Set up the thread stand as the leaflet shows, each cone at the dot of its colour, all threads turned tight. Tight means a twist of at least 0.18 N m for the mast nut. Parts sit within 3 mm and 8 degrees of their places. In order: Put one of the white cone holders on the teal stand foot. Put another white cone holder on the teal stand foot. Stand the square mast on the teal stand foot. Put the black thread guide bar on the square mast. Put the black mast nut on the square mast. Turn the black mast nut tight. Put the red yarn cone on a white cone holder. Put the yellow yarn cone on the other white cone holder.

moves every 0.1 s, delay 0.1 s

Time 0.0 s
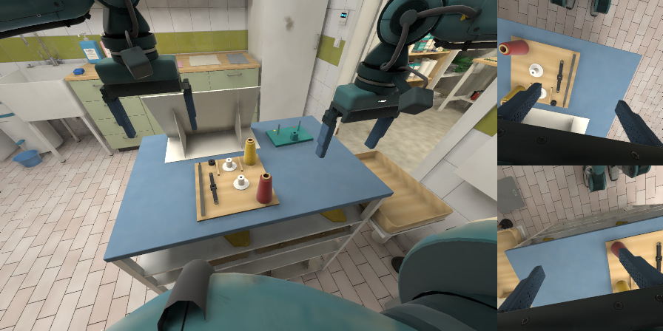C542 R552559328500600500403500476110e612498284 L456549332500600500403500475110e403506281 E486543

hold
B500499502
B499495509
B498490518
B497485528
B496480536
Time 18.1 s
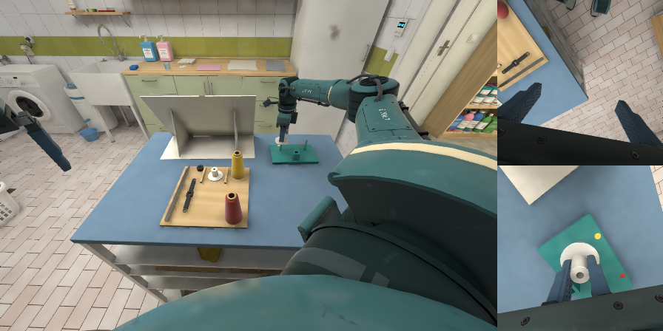C541 R536608415502600500532499595022e566537348 L412550297500600500428500431110e391507227 E456542

hold
R500507500
R500516500
R499524500
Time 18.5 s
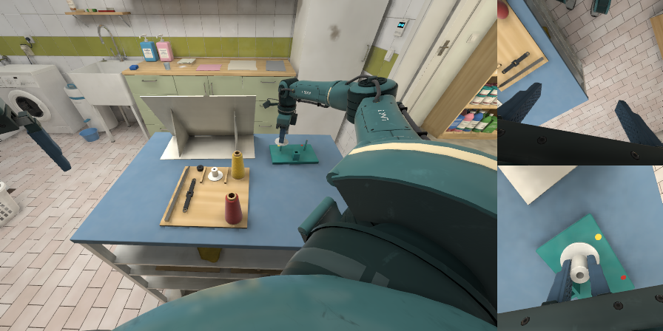C541 R536609415502600500532499595022e566538348 L412550297500600500428500431110e391507227 E456542

R499527500
R500523500
R500516500
R500507500
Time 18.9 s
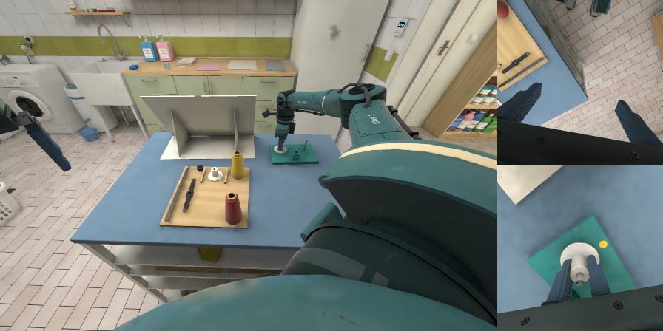C541 R536620415502600500532499595022e563541349 L412550297500600500428500431110e391507227 E456542

R500502500
hold
hold
R500500500500501500522
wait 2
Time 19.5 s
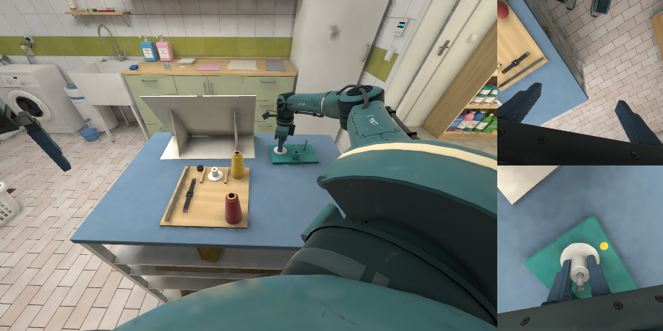C541 R536621415502600500532499595024e563542349 L412550297500600500428500431110e391507227 E456542

hold
hold
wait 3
R500495500
R500487500
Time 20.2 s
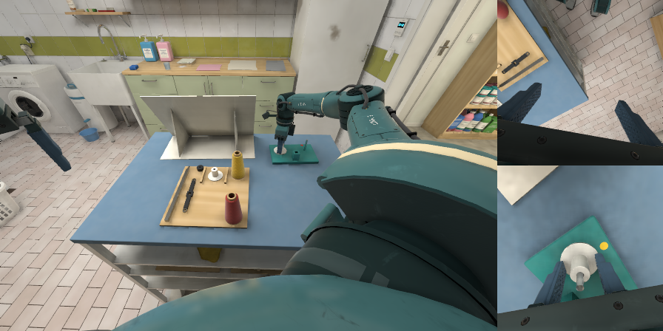C541 R536621415502600500533499595044e563542349 L412550297500600500428500431110e391507227 E456542

R499476498500499500500
R498466493
R496464482500494500500
R491468468500486500500
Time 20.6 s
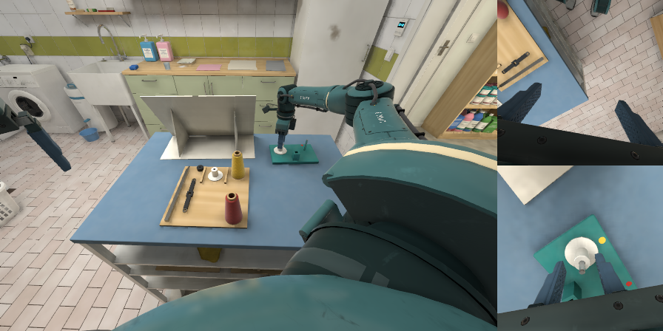C541 R536612414502600500532499595044e566539347 L412550297500600500428500431110e391507227 E456542

R483473457499480500500
R475475451499476500500
R465477453499477500500e510494493
R455479459499482500500e494491503
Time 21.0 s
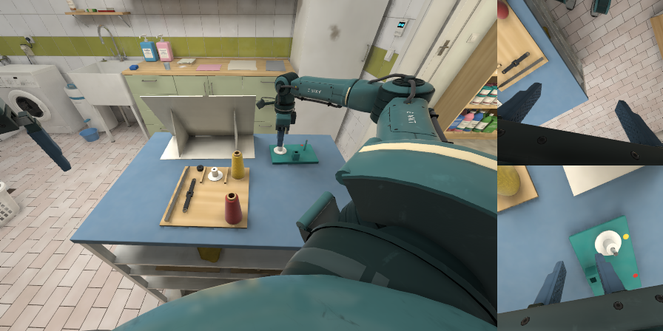C541 R529599398502600501507499600044e578536341 L412550297500600500428500431110e391507227 E456542

R446483467499485500500e480489511
R440488475499485499500
R437492482499485500500
R437496486499486500500
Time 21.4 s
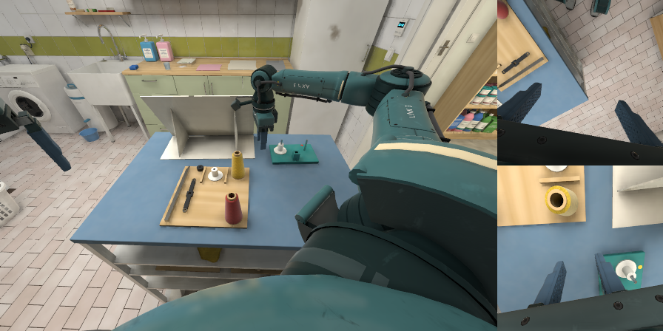C541 R508592384502600501482499598044e572532345 L412550297500600500428500431110e391507227 E456542

R442500490499486501500
R452508495500486500500
R460518498500484500500
R464529499500482501500e464507506
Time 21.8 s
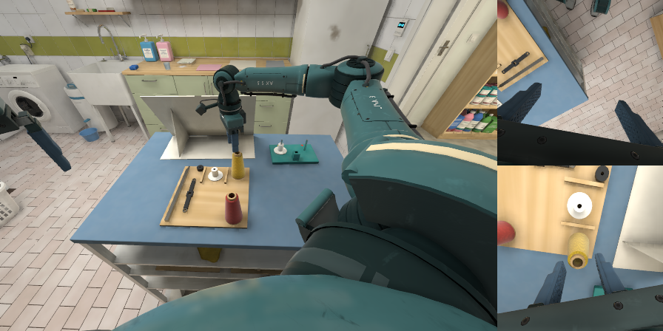C541 R484592379503600500463501593044e553530351 L412550297500600500428500431110e391507227 E456542

R469534498499479501500e468509504
R475532496500476501500
R481526496500478501500
R486520496500484500500
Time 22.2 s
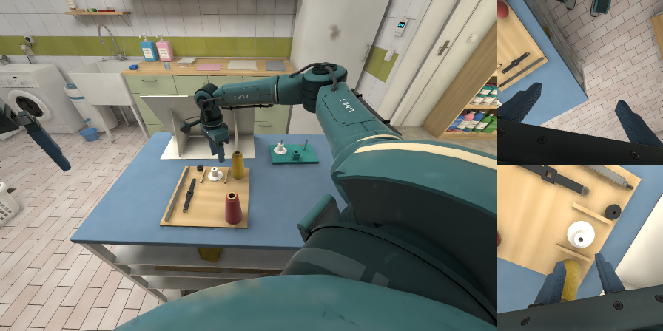C541 R471605378502600500437501578044e539533353 L413550297500600500428500431110e391507227 E456542

R491512498500491500500
hold
hold
hold
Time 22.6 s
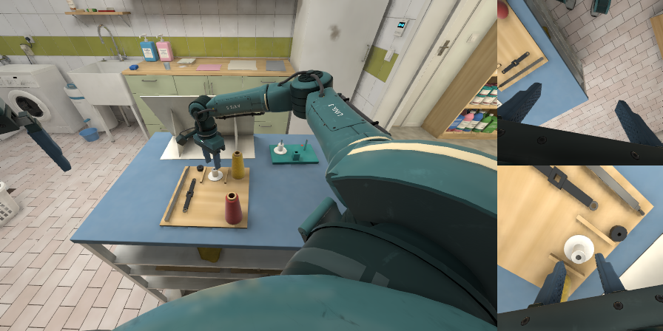C541 R467611377502600500425502566044e535536353 L412550297500600500428500431110e391507227 E456542

hold
R501507500501499501500
R502515499
R502523499500499500500
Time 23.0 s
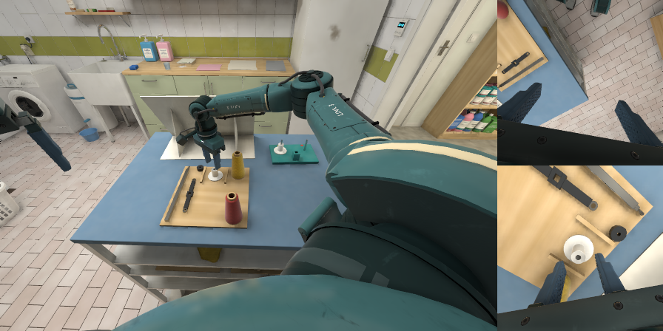C541 R467612377501600501425501566044e535536353 L412550297500600500428500431110e391507227 E456542

R500525499
R500522500
R500515500
R500508500
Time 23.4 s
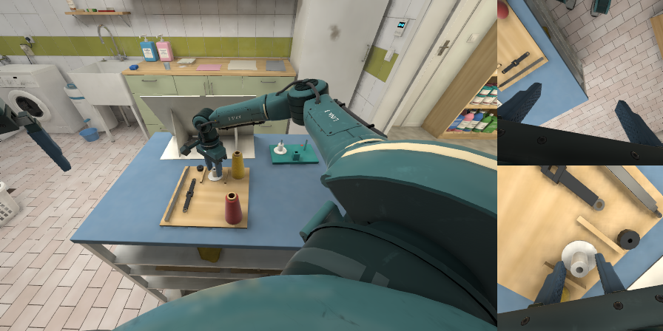C541 R467620376501600500424501565044e534541353 L412550297500600500428500431110e391507227 E456542

hold
hold
hold
R501499500500500500460
R500499500500500500460
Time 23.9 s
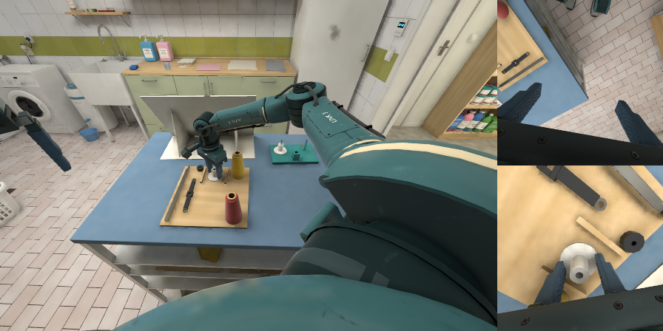C541 R467623377501600501424501565044e534542353 L412550297500600500428500431110e391507227 E456542

R500500500500500500460
R500500500500500500467
hold
R500500500
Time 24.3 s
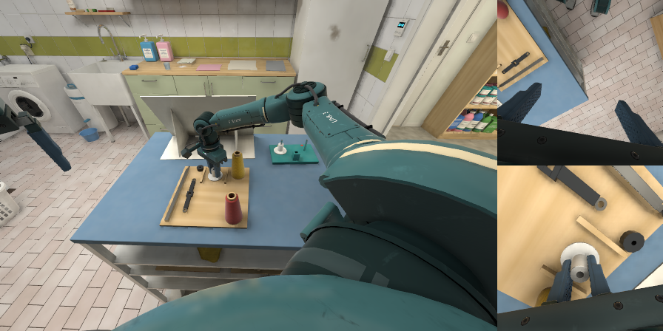C541 R468623377501600500424501565022e534541353 L412550297500600500428500431110e391507227 E456542

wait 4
R500496500
R500488500
R500476500500501500500
R500463499500502500500
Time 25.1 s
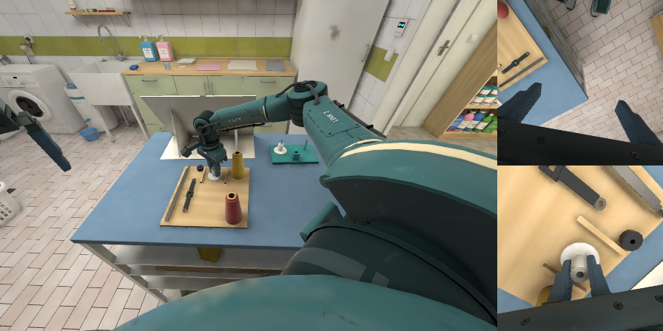C541 R468622377501600501424501565022e534541353 L412550297500600500428500431110e391507227 E456542

R503454501500504500500
R509448503500506500500e514477499
R519451507500508500500e523478497
R532461511500509500500e529486497
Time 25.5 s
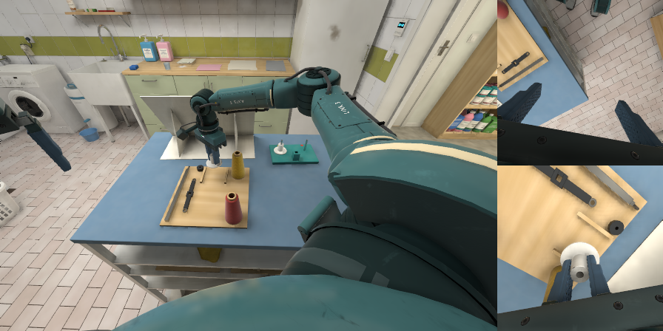C541 R469603377501600501428500569022e539533353 L412550297500600500428500431110e391507227 E456542

R544476515499510500500e537493495
R552486520499511500500
R556496521499512500500
R557500522500512500500
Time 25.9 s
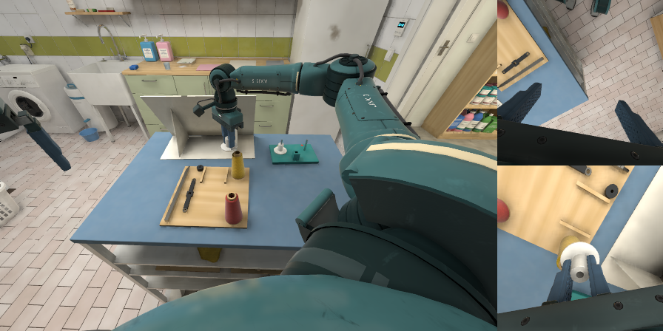C541 R486591383501600501439500579022e554529351 L412550297500600500428500431110e391507227 E456542

R558501523500513500500
R558500522500513500500
R557500522500513499500
R558500522500513499500
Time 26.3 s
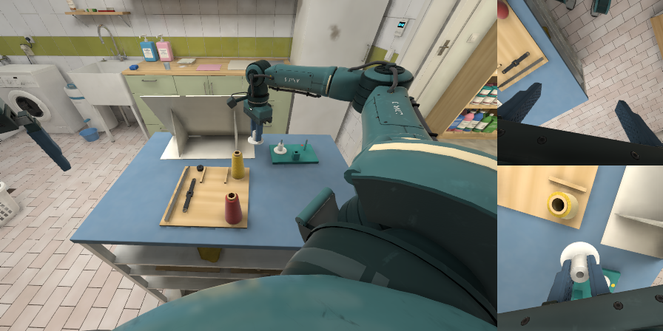C541 R510591393500600500454500589022e569532346 L412550297500600500428500431110e391507227 E456542

R557500522500513500500
R558501523501513500500
R557501522501512500500
R557501522500512500500
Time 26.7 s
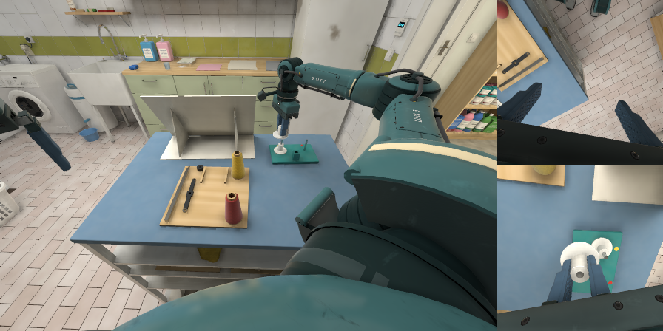C541 R534591402500600500472500596022e579535341 L412550297500600500428500431110e391507227 E456542

R558502522500511500500
R557506522500510499500
R550512519501509499500
R540520516501508500500e493500504
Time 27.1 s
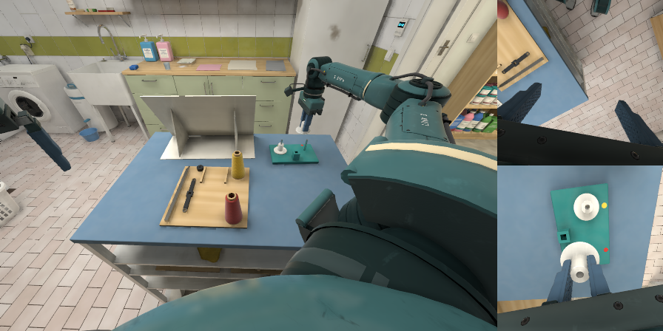C541 R558592411500600500488500599022e581536339 L412550297500600500428500431110e391507227 E456542

R525524511501505500500
R512521506501503499500
R504515502500502499500
R500506501
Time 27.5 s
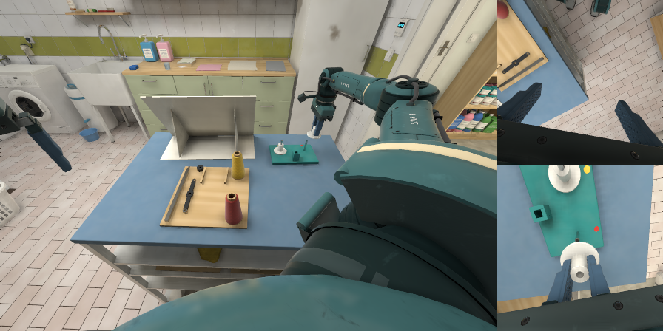C541 R570601416501600500496500600022e579537341 L412550297500600500428500431110e391507227 E456542

hold
hold
R493501499
R486503499
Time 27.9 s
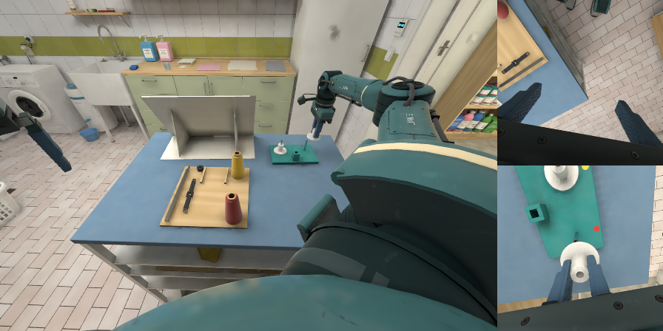C541 R570602416501600500497500600022e578538341 L412550297500600500428500431110e391507227 E456542

R484505499500500499500
R486506500
R492507500
R497506500
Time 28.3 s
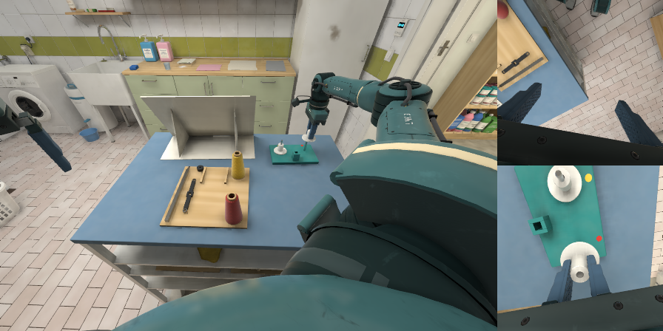C541 R565604416502600500497500600022e577538342 L412550297500600500428500431110e391507227 E456542

R500507500
R500507500
R500505500
hold
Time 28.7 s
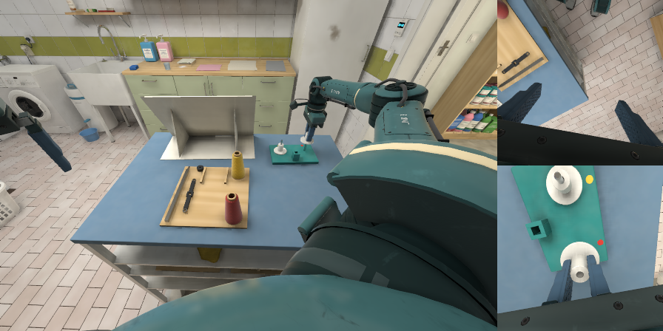C541 R564607416502600500497500600022e577538343 L412550297500600500428500431110e391507227 E456542

hold
R500507500
R500516500
R500525500499500499500
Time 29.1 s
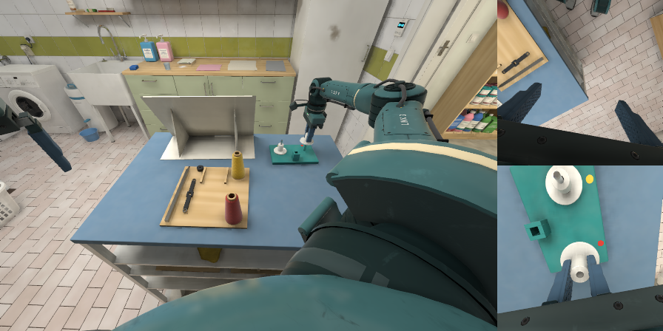C541 R564609416502600500497500600022e576539343 L412550297500600500428500431110e391507227 E456542

R500527500
R500523500
R501516500
R501507500
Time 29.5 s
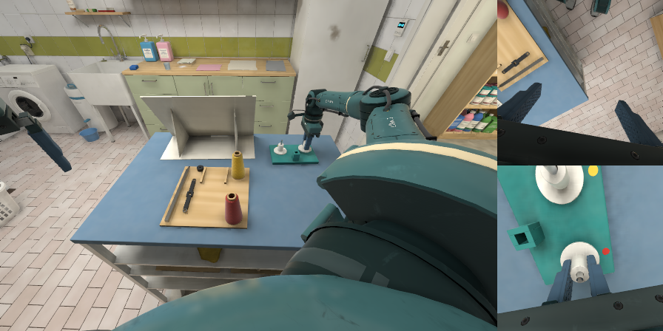C541 R564619415502600499497501600022e573542344 L412550297500600500428500431110e391507227 E456542

hold
hold
R500500500500500500510
hold
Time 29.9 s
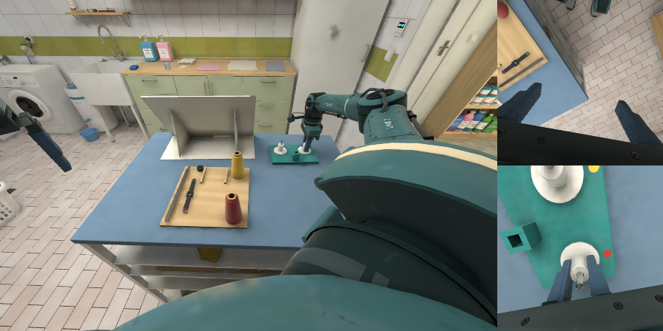C541 R564621416502600499497501600022e572543345 L412550297500600500428500431110e391507227 E456542

hold
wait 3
R500499500
R500491500
R499481500
